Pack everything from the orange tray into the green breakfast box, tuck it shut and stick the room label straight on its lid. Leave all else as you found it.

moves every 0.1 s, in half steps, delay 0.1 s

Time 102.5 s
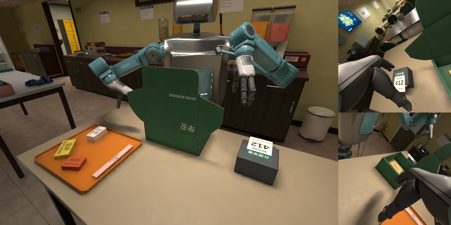C526 R444582432501600500595499468096t515490624i521603625m504604625e407557502 L562554391500600500503500600096t515512623i521394624m504394625e622547429

R398518453502510501500
R405526443502510501500
R410534443
R422538451501500503500
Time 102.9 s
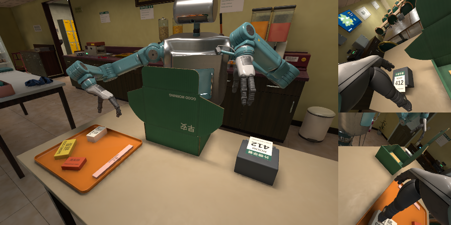C526 R423585424501600500593499464096t515490624i521603625m504604625e405552497 L562554391500600500503500600096t515512623i521394624m504394625e622547429

R438538459501496503500
R464528474
R486514487
hold
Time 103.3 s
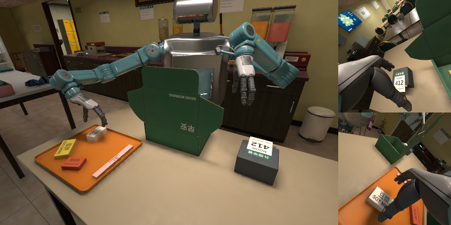C526 R410591416501600500594499465096t515490624i521603625m504604625e407552487 L562554391500600500503500600096t515512623i521394624m504394625e622547429

hold
hold
hold
hold
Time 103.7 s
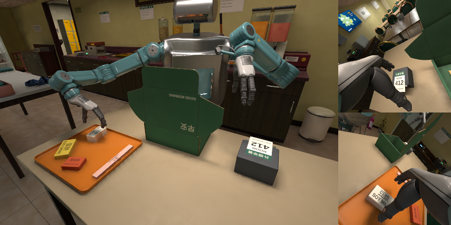C526 R409592415500600500594500465096t515490624i521603625m504604625e407552486 L562554391500600500503500600096t515512623i521394624m504394625e622547429

R500506500t500507501i500492501m500494500
R500510500t500513501i500487501m500488500
R500514500t500512500i500488500m500488500
R500514500t500510499i500490499m500488500
R500518500t500499500i500501500m500499500
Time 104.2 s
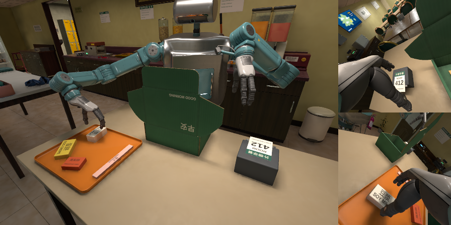C526 R409594415500600500594500465075t515502625i521591626m504594625e407553486 L562554391500600500503500600096t515512623i521394624m504394625e622547429

R500524500t500506500i500496500m500495500
R502536501t500504500m500496500
R502546501i500497500m500499500
R500548500t500508500i500495500m500497500
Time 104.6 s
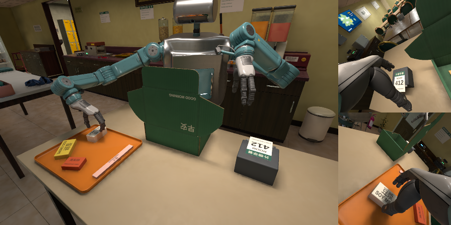C526 R409599415500600500594500465063t515508625i521586625m504587625e408555486 L562554391500600500503500600096t515512623i521394624m504394625e622547429

R501542498t500501500i500499500m500499500
R500526500t500505500i500496500m500497500
Rt500497500i500502500m500499500
hold
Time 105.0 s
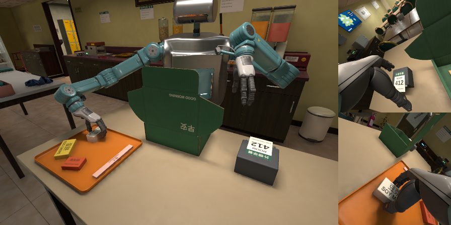C526 R409607415500600500594500465057t515512625i521583625m504585625e410559486 L562554391500600500503500600096t515512623i521394624m504394625e622547429

hold
hold
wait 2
R498500499
hold
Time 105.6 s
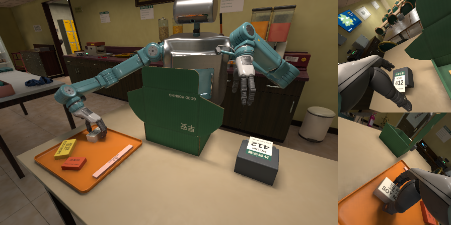C526 R409607415500600500594500465060t515509625i521585625m504584625e410559486 L562554391500600500503500600096t515512623i521394624m504394625e622547429

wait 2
Rt500505500i500495500m500495500
hold
Ri500495500m500495500
Rt500504500i500495500m500495500
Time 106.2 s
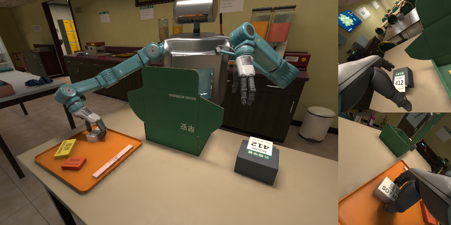C526 R409607415500600500594500465053t515512625i521581625m504581625e410559485 L562554391500600500503500600096t515512623i521394624m504394625e622547429

Rt500504500i500495500m500495500
Rt500504500i500495500m500495500
Rt500504500i500495500m500495500
Rt499500500i500499500m500499500
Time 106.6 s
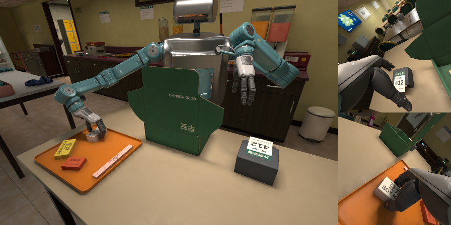C526 R409607415500600500594500465044t515516625i521575626m504575625e410559485 L562554391500600500503500600096t515512623i521394624m504394625e622547429

Rt500506499i500497499m500499499
Rt500511498i500494499m500498499
Rt501515498i500492499m500496499
Rt501513498
R501488498t501514498i499490498m500494499
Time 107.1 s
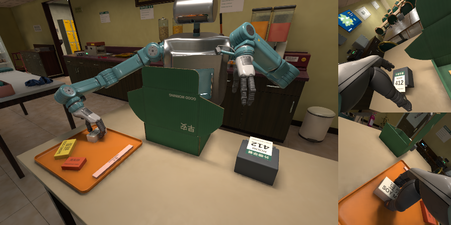C526 R409607415500600500594500465040t515518624i521574625m504574625e410559485 L562554391500600500503500600096t515512623i521394624m504394625e622547429

R501470498
R500454500m500494499
R499444502
R500452500
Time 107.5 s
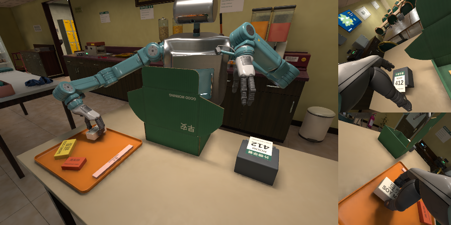C526 R409602415500600500594500465039t515519624i521573625m504573625e409557486 L562554391500600500503500600096t515512623i521394624m504394625e622547429

R500472500
hold
R500498500
hold
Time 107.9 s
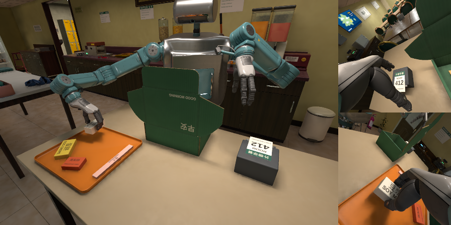C526 R409596415500600500594500465039t515519624i521573625m504573625e408554486 L562554391500600500503500600096t515512623i521394624m504394625e622547429

hold
R524488519500506500500
R555476538500508500500
R580466550
R593462552
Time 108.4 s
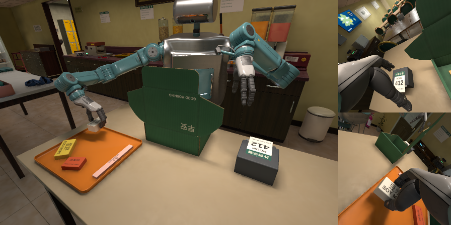C526 R414593419500600500593500462039t515518624i521573625m504573625e406552492 L562554391500600500503500600096t515512623i521394624m504394625e622547429

R599462548501494498500
R602462543501488498500
R606464534501482498500
R610466525501480498500
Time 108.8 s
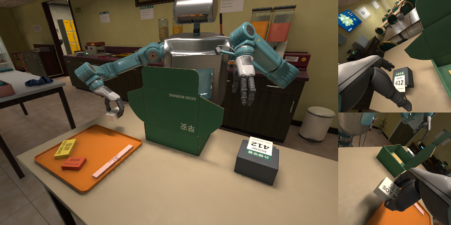C526 R434586428500600500594500466039t515518624i521573625m504573625e405553502 L562554391500600500503500600096t515512623i521394624m504394625e622547429

R610472511501486498500e487460472
R609478500499492497500e487448458
R598486490499500497500e500488449
R587494480499506497500e519540438
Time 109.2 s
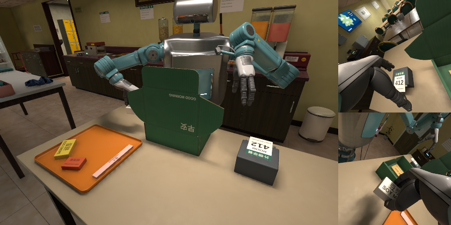C526 R457580431500600501597501476039t515518624i521573625m504573625e403545496 L562554391500600500503500600096t515512623i521394624m504394625e622547428

R587498471499510497500e534566425
R596502462500514500500e547570412
R605502458500518500500
R609504455498520499500
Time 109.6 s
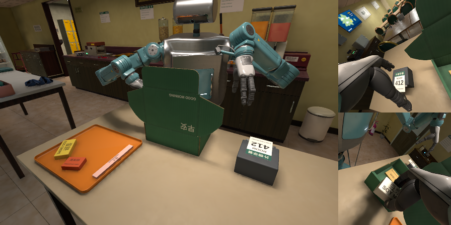C526 R476580426500600501595500469039t515518624i521573625m504573625e409556481 L562554391500600500503500600096t515512623i521394624m504394625e622547429

R609506455498520499500
R609508455498520499500
R604518455498518499500
R593542461
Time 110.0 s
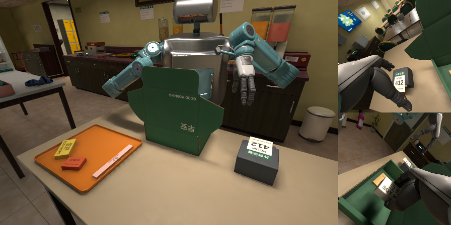C526 R499581417500600500590500456039t515518624i521573625m504573625e425566462 L562554391500600500503500600096t515512623i521394624m504394625e622547429

R577566466501502498500
R558582473501496498500
R540584482500494500500
R518570491
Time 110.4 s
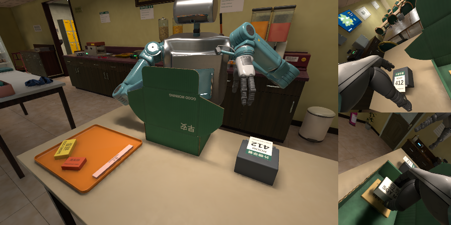C526 R516593409500600501589500453039t515519624i521573625m504573625e439574454 L562554391500600500503500600096t515512623i521394624m504394625e622547429

R504550497
R498524499
hold
hold
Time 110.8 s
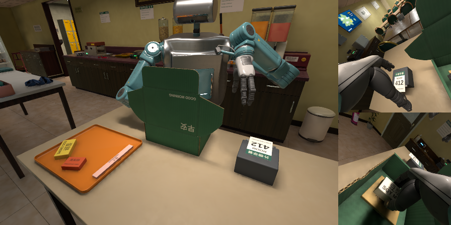C526 R518604408500600501589500455039t515518624i521573625m504573625e441578457 L562554391500600500503500600096t515512623i521394624m504394625e622547429

Rt501513498i500492499
Rt500506499i500497499m500498499
R500496500t500499500i500501500m500501500
R500490500t500499500
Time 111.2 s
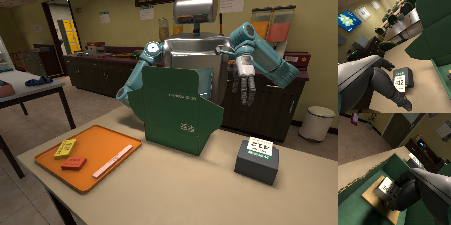C526 R518604408500600500589500455040t515518624i521573625m504573625e441578457 L562554391500600500503500600096t515512623i521394624m504394625e622547429

R500466500t500499500i500501500m500502500
R498436499500504500500t500499500i500502500m500502500
R494408499500516500500t500497500i500504500m500504500
R484400501500528500500t500491500i500509500m500509500
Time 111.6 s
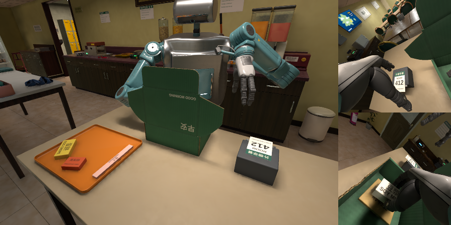C526 R518594408500600500588500453045t515516625i521576625m504576625e441575454 L562554391500600500503500600096t515512623i521394624m504394625e622547429

R455424516500526500500t500489500i500512500m500512500
R420456532500518500500t500492500
R399482542500510500500
R396494545500508500500
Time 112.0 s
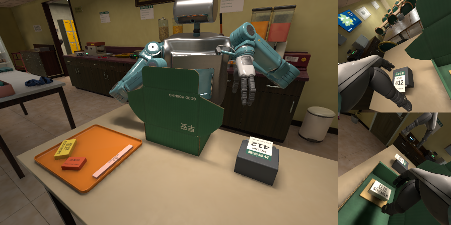C526 R506580412500600500579500439067t515505625i521588625m504588626e435569454 L562554391500600500503500600096t515512623i521394624m504394625e622547429

R397498548502506501500
R397498548502506501500e414460603
R399498544
R402498541502504501500
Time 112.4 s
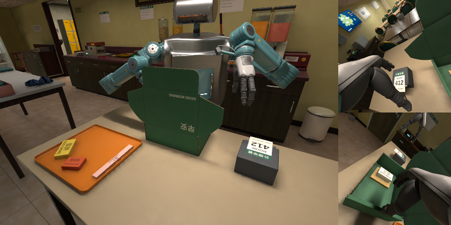C526 R485580422500600500576499435069t515504625i521588625m504588625e416563474 L562554391500600500503500600096t515512623i521394624m504394625e622547429

R421498535502506501500e439398602
R443498526e461412575
R457498519500502500500e486466556
R459500516500502500500e504528546
